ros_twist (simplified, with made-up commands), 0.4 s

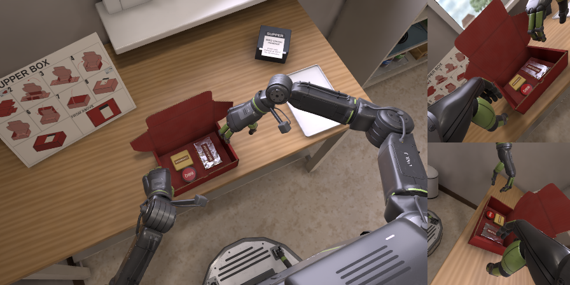R 498 -94 910, -3 1 -100, 15 99 0, 65, tips 15 7 125, 23 86 126, 6 87 126, -10 40 66, -22 39 59. L 436 176 914, 7 -1 -100, -97 23 -7, 36, tips 15 -22 124, 21 -72 125, 4 -73 125, -12 -73 121, -27 -74 109. Base. Camera 148 166 1885, 34 -17 -92, -42 -91 1

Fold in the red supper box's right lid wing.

right_twist: {linear: {x: 0.011, y: -0.167, z: 0.029}, angular: {x: 0.04, y: 0.15, z: -0.49}}
right_gripper: {position: 0.065}
right_thumb: {thumb_x: 0.000, thumb_y: 0.000, thumb_z: 0.000}
right_index: {index_x: 0.000, index_y: 0.000, index_z: 0.000}
right_middle: {middle_x: 0.000, middle_y: 0.000, middle_z: 0.000}
right_ring: {ring_x: 0.000, ring_y: 0.000, ring_z: 0.000}
right_little: {little_x: 0.000, little_y: 0.000, little_z: 0.000}
left_twist: {linear: {x: -0.005, y: -0.137, z: -0.025}, angular: {x: 0.00, y: -0.05, z: 0.26}}
left_gripper: {position: 0.036}
left_thumb: {thumb_x: 0.000, thumb_y: 0.000, thumb_z: 0.000}
left_index: {index_x: 0.000, index_y: 0.000, index_z: 0.000}
left_middle: {middle_x: 0.000, middle_y: 0.000, middle_z: 0.000}
left_ring: {ring_x: 0.000, ring_y: 0.000, ring_z: 0.000}
left_little: {little_x: 0.000, little_y: 0.000, little_z: 0.000}
cmd_vel: {linear: {x: 0.000, y: 0.000}, angular: {z: 0.000}}
